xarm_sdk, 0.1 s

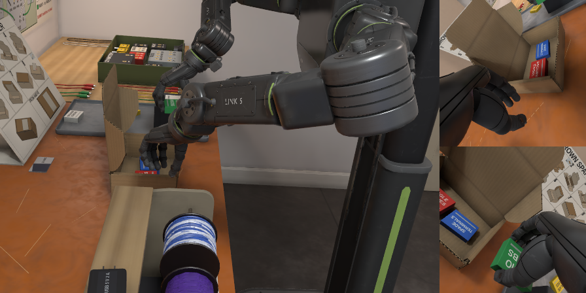R 416 -133 132, 1 -1 -100, 99 11 1, 40, tips 12 10 104, 17 63 105, 3 63 105, -11 63 102, -23 61 92. L 413 192 131, 5 -7 -100, -64 77 -9, 20, tips 12 -23 104, 18 -55 105, 3 -56 105, -11 -56 102, -23 -58 91. Base. Camera 393 1016 563, -8 -90 -42, -99 5 9
right.set_servo_cartesian([415.7, -133.1, 131.7, 179.5, 0.4, 96.6])
right.set_gripper_position(423)
right.move_thumb(12.4, 10.4, 104.4)
right.move_index(17.1, 63.0, 105.2)
right.move_middle(3.1, 63.3, 104.6)
right.move_ring(-10.6, 63.0, 102.1)
right.move_little(-23.4, 61.0, 91.8)
left.set_servo_cartesian([413.5, 192.0, 130.7, -175.1, -0.1, -140.2])
left.set_gripper_position(207)
left.move_thumb(12.1, -23.5, 104.2)
left.move_index(17.9, -55.5, 105.4)
left.move_middle(3.3, -55.9, 105.0)
left.move_ring(-10.8, -56.1, 102.2)
left.move_little(-22.6, -57.6, 91.4)
base.move(0.0, 0.0, 0.0)

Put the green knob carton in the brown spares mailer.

right.set_servo_cartesian([424.2, -65.8, 119.4, 180.0, 0.1, 97.4])
right.set_gripper_position(266)
right.move_thumb(12.2, 25.2, 102.4)
right.move_index(17.8, 55.0, 103.4)
right.move_middle(3.3, 59.5, 103.7)
right.move_ring(-10.4, 60.2, 101.5)
right.move_little(-22.8, 60.4, 91.8)
left.set_servo_cartesian([413.6, 192.3, 130.3, -175.1, -0.1, -140.2])
left.set_gripper_position(213)
left.move_thumb(12.2, -23.8, 104.2)
left.move_index(17.9, -55.9, 105.2)
left.move_middle(3.2, -56.0, 105.0)
left.move_little(-22.7, -57.3, 91.4)
base.move(0.1, 0.0, 0.0)
